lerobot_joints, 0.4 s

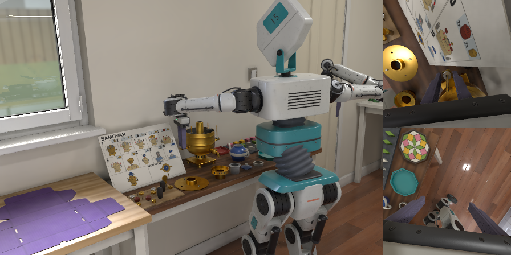R joints 136 100 -103 143 -67 115 -73, 220 -360 299, 0 0 -100, -85 -53 0, 128. L joints 80 55 -85 83 85 -86 -61, 515 358 140, 0 0 -100, 100 1 0, 34. Torso joints 357. Base. Camera -1276 957 730, 91 -33 -25, -35 -93 -4
{"right_j1.pos": 135.9, "right_j2.pos": 100.1, "right_j3.pos": -102.8, "right_j4.pos": 142.7, "right_j5.pos": -67.3, "right_j6.pos": 114.9, "right_j7.pos": -73.3, "right_grip.pos": 100, "left_j1.pos": 80.2, "left_j2.pos": 54.9, "left_j3.pos": -85.1, "left_j4.pos": 83.4, "left_j5.pos": 84.7, "left_j6.pos": -86.2, "left_j7.pos": -60.7, "left_grip.pos": 27, "t1.pos": 357.0, "forward.pos": 0.0, "left.pos": 0.0, "turn_left.pos": 0.0}

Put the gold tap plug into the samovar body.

{"right_j1.pos": 135.9, "right_j2.pos": 100.1, "right_j3.pos": -102.8, "right_j4.pos": 142.8, "right_j5.pos": -67.3, "right_j6.pos": 114.9, "right_j7.pos": -73.3, "right_grip.pos": 100, "left_j1.pos": 86.0, "left_j2.pos": 57.6, "left_j3.pos": -81.4, "left_j4.pos": 86.6, "left_j5.pos": 87.5, "left_j6.pos": -95.0, "left_j7.pos": -58.1, "left_grip.pos": 27, "t1.pos": 357.0, "forward.pos": 0.0, "left.pos": 0.0, "turn_left.pos": 0.0}
